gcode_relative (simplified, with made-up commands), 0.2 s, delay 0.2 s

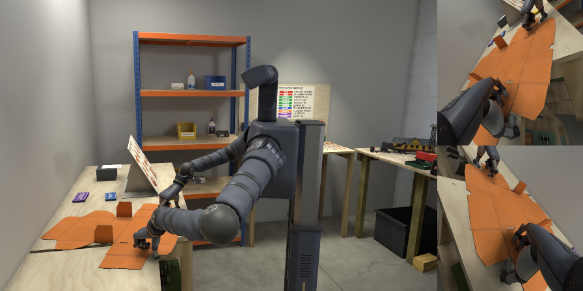R 466 -163 -1, 7 8 -99, 64 76 11, 28, tips 15 17 106, 16 77 107, 7 43 74, -10 41 66, -21 39 60. L 456 192 -1, 7 -7 -99, -69 72 -10, 28, tips 15 -17 106, 16 -76 108, 6 -43 75, -10 -40 67, -21 -40 59. Base. Camera 145 1227 607, 7 -98 -20, -100 -7 1

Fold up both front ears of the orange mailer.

T1 G91 G1 X0.3 Y3.9 Z-0.1 A-0.4 B-0.1 C0.0 S27.6
T2 G91 G1 X0.2 Y-2.6 Z0.0 A0.0 B0.0 C0.0 S28.1
T2 M100 (thumb) 0.9 -0.2 -0.1
